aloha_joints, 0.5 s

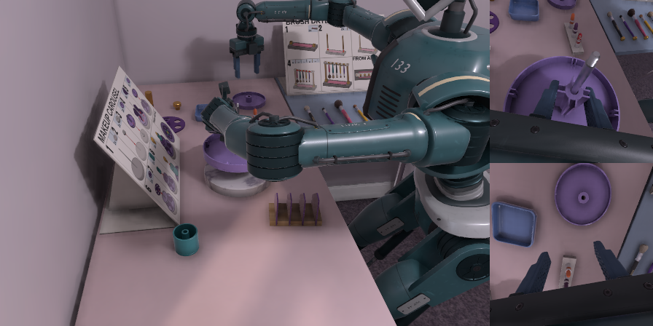R joints 97 65 -98 71 -87 89 -122, 498 -492 905, -1 -2 -100, -79 -61 2, 66. L joints 92 22 -106 87 -45 37 -57, 467 -85 895, -9 -76 -64, -99 12 0, 38. Torso joints 329. Base. Camera 316 856 1441, 12 -82 -56, -99 -14 0
[1.600, 0.382, -1.852, 1.522, -0.792, 0.649, -1.004, 0.34, 1.687, 1.128, -1.716, 1.241, -1.526, 1.562, -2.121, 0.60, 0.329, 0.000, 0.000, 0.000]

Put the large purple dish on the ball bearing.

[1.497, 0.365, -1.860, 1.473, -0.823, 0.616, -1.070, 0.00, 1.687, 1.127, -1.716, 1.239, -1.526, 1.562, -2.121, 0.60, 0.330, 0.000, 0.000, 0.000]
